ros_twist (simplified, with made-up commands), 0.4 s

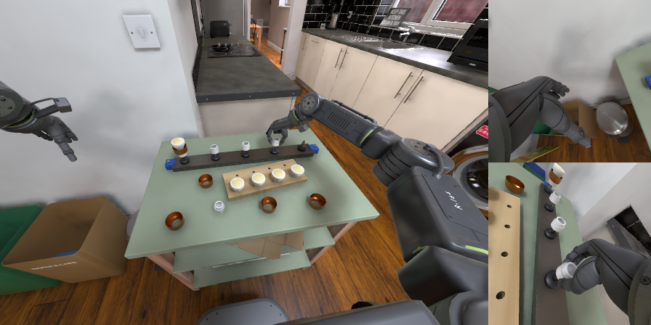R 649 -223 80, 2 2 -100, 57 82 3, 25, tips 13 20 104, 21 57 105, 5 58 105, -8 35 47, -19 35 42. L 527 380 222, 0 0 -100, -88 -48 0, 81, tips 13 10 103, 18 -89 104, 3 -90 105, -11 -90 102, -24 -88 86. Base. Head -9 44. Camera 134 -12 491, 70 -11 -70, -15 -99 0

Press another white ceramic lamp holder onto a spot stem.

right_twist: {linear: {x: 0.000, y: 0.003, z: -0.020}, angular: {x: 0.00, y: 0.00, z: 0.00}}
right_gripper: {position: 0.009}
right_thumb: {thumb_x: 0.000, thumb_y: 0.000, thumb_z: 0.000}
right_index: {index_x: 0.000, index_y: 0.000, index_z: 0.000}
right_middle: {middle_x: 0.000, middle_y: 0.000, middle_z: 0.000}
right_ring: {ring_x: 0.000, ring_y: 0.000, ring_z: 0.000}
right_little: {little_x: 0.000, little_y: 0.000, little_z: 0.000}
left_twist: {linear: {x: -0.001, y: 0.000, z: 0.000}, angular: {x: 0.00, y: 0.00, z: 0.00}}
left_gripper: {position: 0.081}
left_thumb: {thumb_x: 0.000, thumb_y: 0.000, thumb_z: 0.000}
left_index: {index_x: 0.000, index_y: 0.000, index_z: 0.000}
left_middle: {middle_x: 0.000, middle_y: 0.000, middle_z: 0.000}
left_ring: {ring_x: 0.000, ring_y: 0.000, ring_z: 0.000}
left_little: {little_x: 0.000, little_y: 0.000, little_z: 0.000}
cmd_vel: {linear: {x: 0.000, y: 0.000}, angular: {z: 0.000}}
head: {pan: 0.00, tilt: 0.00}
